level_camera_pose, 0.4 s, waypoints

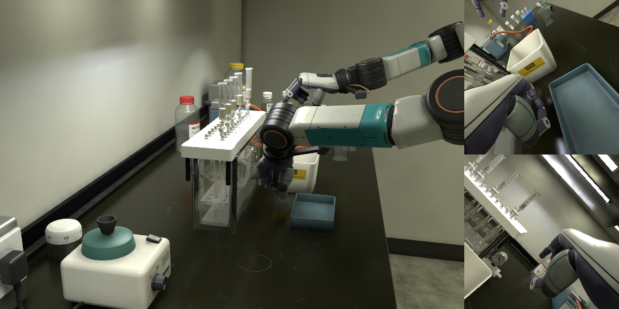R 158 260 1263, -58 80 15, -81 -59 2, 20, tips 15 20 122, 15 75 123, 6 36 87, -9 31 78, -18 32 70. L 115 422 1013, 0 100 -5, -2 -5 -100, 0, tips 17 -39 104, 20 -54 103, 7 -32 73, -8 -29 66, -17 -31 59. Camera 441, 0 29 96, 100 -1 0
R540565566442580515419441502020t500500500i500500500m500500500r500500500l500500500 L529606503500600495498495400000t500500500i500500500m500500500r500500500l500500500

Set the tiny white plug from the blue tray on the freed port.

R540565566442580515419441502021i500501500 L529602503t501496498i500503498r500500498l501500501
